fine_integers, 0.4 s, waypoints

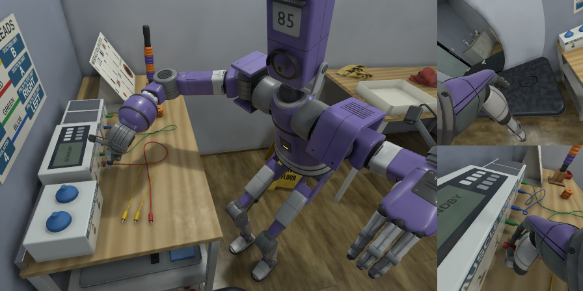R 589 -375 805, 41 1 -91, -44 -87 -21, 2, tips 18 34 106, 18 57 108, 7 45 62, -10 44 56. L 372 390 1165, 0 0 -100, -100 0 0, 96, tips 15 12 123, 21 -106 124, 4 -106 125, -13 -107 122. Base. Camera 728 386 1517, -52 -57 -64, -78 62 8
58917,-37472,80525,-28662,7444,-6164,172,1764,3440,10569,1841,5709,10769,673,4515,6191,-997,4379,5587,37235,38957,116465,-22213,22213,5,9600,1503,1201,12308,2111,-10566,12423,399,-10620,12530,-1255,-10691,12154,0,0,0

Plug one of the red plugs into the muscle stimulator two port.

59494,-37750,80519,-28665,7436,-6177,36,1835,4251,10080,1994,4767,10255,671,4518,6182,-994,4376,5595,37229,38953,116468,-22213,22214,4,9600,1503,1201,12308,2111,-10566,12423,399,-10620,12530,-1256,-10691,12154,2,0,0
